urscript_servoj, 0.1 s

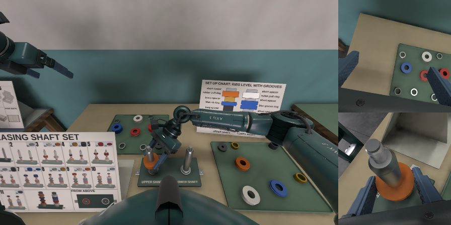R joints 72 24 -90 98 -65 62 -67, 324 67 939, -47 56 -68, 77 64 0, 56. L joints 129 77 -104 105 -93 77 28, 502 409 1197, 61 0 -79, 0 -100 0, 110. Torso joints 426. Base. Head 0 41. Camera 113 0 1361, 75 0 -66, 0 -100 0
servoj([1.2521, 0.4112, -1.5630, 1.7181, -1.1382, 1.0752, -1.1687]) # right
rq_move(125) # right
servoj([2.2433, 1.3516, -1.8146, 1.8292, -1.6294, 1.3444, 0.4803]) # left
rq_move(0) # left
set_torso([0.426])
set_base([0.000, 0.000, 0.0000])
set_head([-0.0007, 0.7215])

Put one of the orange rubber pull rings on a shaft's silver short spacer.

servoj([1.1847, 0.3991, -1.5922, 1.6647, -1.1769, 1.0480, -1.2319]) # right
rq_move(148) # right
set_base([0.000, 0.000, -0.0001])
